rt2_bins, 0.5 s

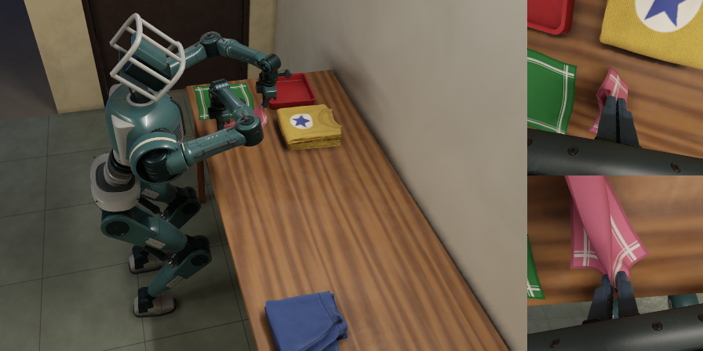R 316 105 67, 1 5 -100, 10 -99 -5, 8. L 506 125 152, 0 15 -99, -2 -99 -15, 1. Base. Camera 15 -1431 1384, 22 67 -71, 96 -26 5

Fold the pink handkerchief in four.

0 111 139 168 138 130 110 244 128 128 128 128 128 128 255 128 128 128
